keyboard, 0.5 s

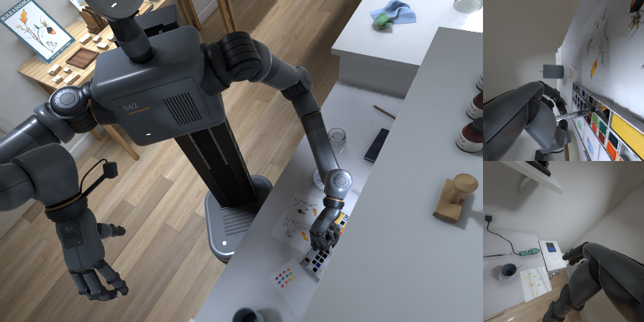R -369 538 154, 0 100 0, 17 0 -98, 96, tips 17 -13 122, 29 106 123, 6 107 125, -18 107 121. L 65 1002 279, 26 66 -70, 87 15 46, 1, tips 17 -33 108, 25 -57 109, 6 -44 69, -13 -41 62. Base. Camera 1796, -19 82 54, 98 22 0

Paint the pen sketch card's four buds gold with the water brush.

L> a2 s4 x1
